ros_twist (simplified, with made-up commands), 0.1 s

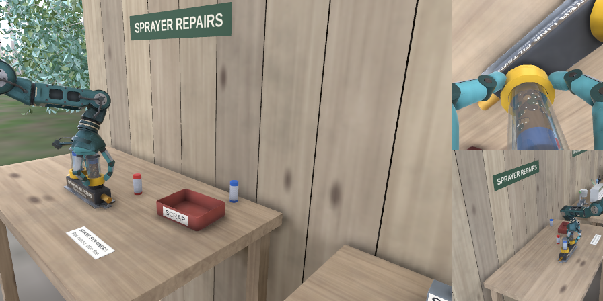R 494 -221 81, 12 3 -99, 97 19 12, 52, tips 0 -35 152, 30 17 152, -29 17 152. Base. Camera -90 -1108 452, 81 53 -27, 55 -83 2

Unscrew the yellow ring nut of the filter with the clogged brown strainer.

twist: {linear: {x: -0.004, y: 0.007, z: 0.003}, angular: {x: 0.03, y: -0.01, z: 2.20}}
gripper: {position: 0.037}
thumb: {thumb_x: 0.000, thumb_y: 0.000, thumb_z: 0.000}
index: {index_x: 0.000, index_y: 0.000, index_z: 0.000}
middle: {middle_x: 0.000, middle_y: 0.000, middle_z: 0.000}
cmd_vel: {linear: {x: 0.000, y: 0.000}, angular: {z: 0.00}}
